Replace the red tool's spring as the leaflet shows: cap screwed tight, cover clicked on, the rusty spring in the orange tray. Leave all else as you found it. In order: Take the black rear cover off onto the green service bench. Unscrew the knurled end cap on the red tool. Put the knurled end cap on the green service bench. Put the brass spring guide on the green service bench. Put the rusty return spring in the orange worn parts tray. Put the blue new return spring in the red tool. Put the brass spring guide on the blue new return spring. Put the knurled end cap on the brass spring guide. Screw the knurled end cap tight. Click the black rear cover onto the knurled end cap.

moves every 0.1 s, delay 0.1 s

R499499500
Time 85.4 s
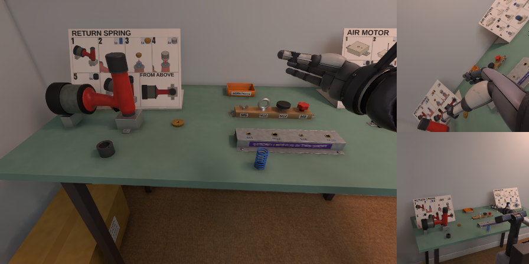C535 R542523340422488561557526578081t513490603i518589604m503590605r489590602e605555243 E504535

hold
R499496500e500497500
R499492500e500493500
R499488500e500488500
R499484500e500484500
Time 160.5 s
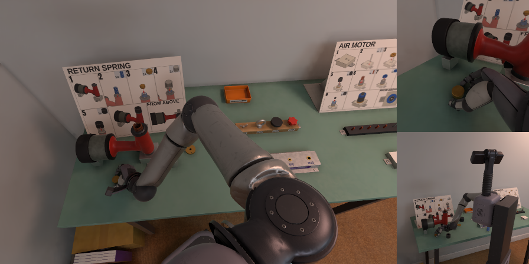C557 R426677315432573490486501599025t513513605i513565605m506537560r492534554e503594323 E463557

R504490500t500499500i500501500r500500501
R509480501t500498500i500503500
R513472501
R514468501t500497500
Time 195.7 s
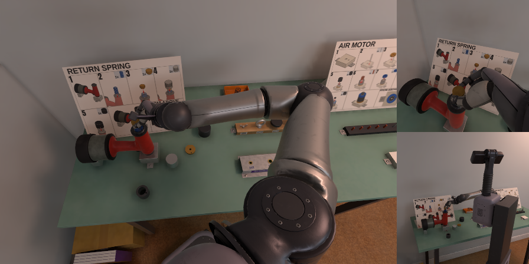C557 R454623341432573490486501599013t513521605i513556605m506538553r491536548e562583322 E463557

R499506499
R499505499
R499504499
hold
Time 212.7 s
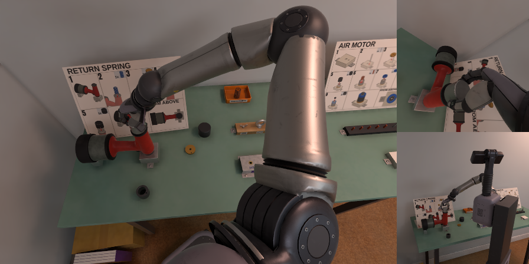C557 R453625340501600499407501537042t514511605i520565605m505565606r492534555e541547325 E463557

R500498499500539499500t503544482i498479494m499479492r500500497e489500501
R499498500501555499500t503540484
R499498500502566499500t502532490i498483497m500483495r500500498
R500498501502571500500t500523494i498488498m501487497r500500498
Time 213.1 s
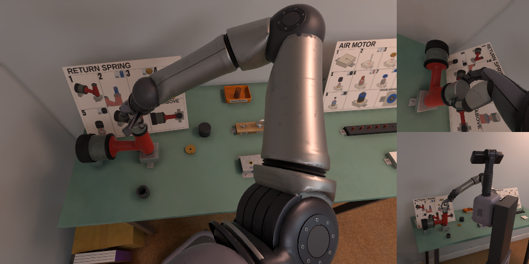C557 R454625340502600498426503567037t514515605i520564605m504565605r492534553e538546325 E463557

R500498500502573500500t499517496i498491499m501490498r500500498e444496496
R500498500502573500500t499513498i499493499m500492499r500500498
R500498499502573499500t499510498i499495499m500494499r500500498
R501498499501573499500t500509499i499497500m500495499r500501498
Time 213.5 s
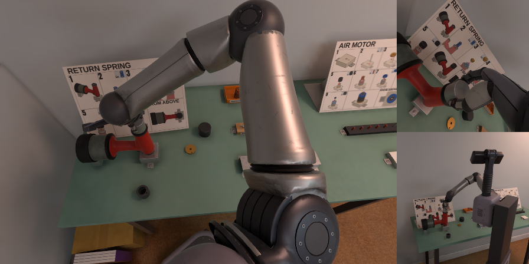C557 R454625341500600498498502600039t513513605i520564605m506565606r492534550e521545324 E463557

R501498498501573499500t500508499i499498500m500496499
R501498498501571499500t501508499r500502500
R500498497501566499500t502513498i500496499m499494498r500501500
R500498497501558499500t501510499i500497499m499495499
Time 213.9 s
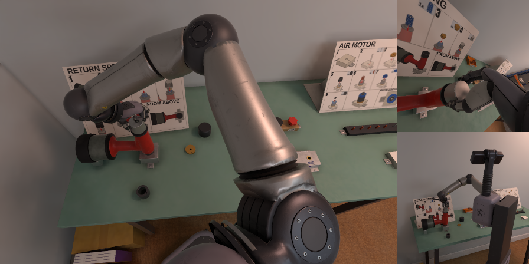C557 R454625341500600499572501569041t512512605i520564606m506565606r492535548e505549322 E463557

R500498497500546499500t500502500i500499500m500498500r500499500
R500498497500534499500t500498500i500501500m501500500e486508495
R500498497500520500500t500497500i499502500m501502500
Rt500496500i499503500m500503500
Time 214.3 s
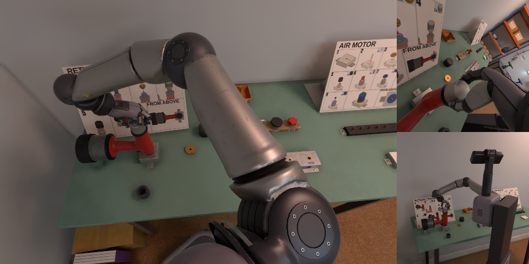C557 R454625340501600499598500518042t512511605i520566606m506566606r492535549e498555320 E463557

Rt500495500i500505500m500504500
Ri500506500m499505499r500499503
R500500500t500498500i500504500r500499505
Rm499502499
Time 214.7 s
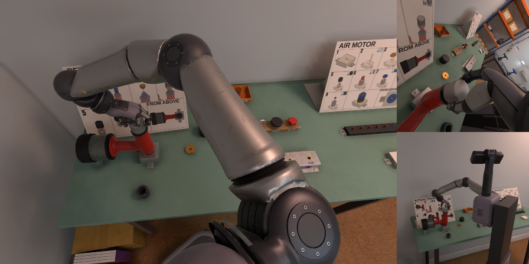C557 R454625340500600499600500510052t512507605i520571605m506571606r492534549e497555320 E463557

Rr500500504
R500499499500491500500
R500499499500476500500
R500499499500458500500
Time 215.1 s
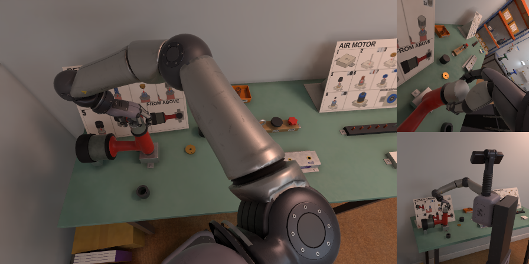C557 R454625341500600499599500512054t512506605i520573605m505573605r492533555e497555320 E463557

R500499498500445501500
R500499498500437501500
R500498498500434501500
R500499498500433500500
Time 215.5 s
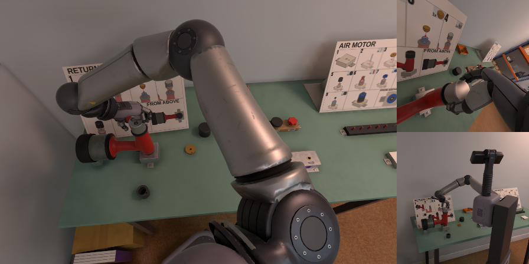C557 R454625341500600499579500562054t512506605i520573605m505573605r492534555e502549320 E463557

R500499498500433500500
R500499498500433500500
R500499498499433501500
R500499498499433501500
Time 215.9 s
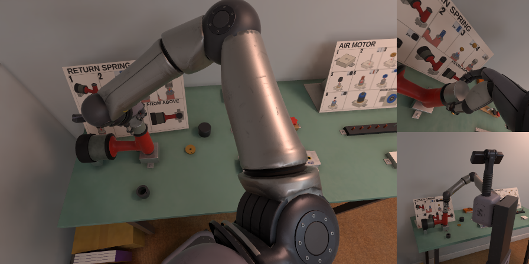C557 R454625341501600499514501599054t512506605i520573605m505573605r492534555e516543322 E463557

R500499498500433501500t500501500m500499500
R500499498500436501500t500505500i500496500m500495500
R500499499500442501500
R499498499500457501500t500504500i500496500m500495500
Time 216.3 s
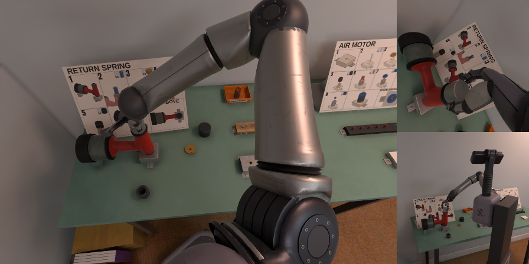C557 R454625340501600499442502581052t512507605i520572606m505571605r492534555e533543324 E463557

Rt500504500i500495500m500495500
R499498500501495501500t500504500i500495500e505503501
R499499499500510500500t500499500m501500500
R500500499500529500500t501518497i499493499m500492498r500500499
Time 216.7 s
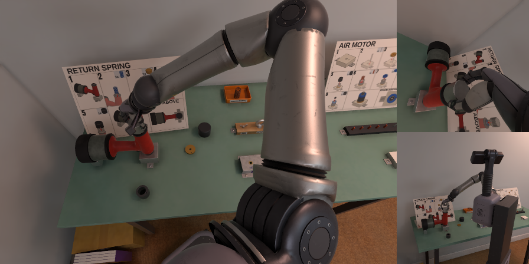C557 R453625340501600499417501555042t513511605i520566606m505566605r492534555e538543324 E463557

R500500499500548499500t503535489i499484497m500484495r500500498
R500500500501563499500t505545481i498478494m499477492r500500497
R499499500502570499500t504540484i498480494m499479492e447497497
R499499500502573500500t503536487i498480495m499480494r500500498
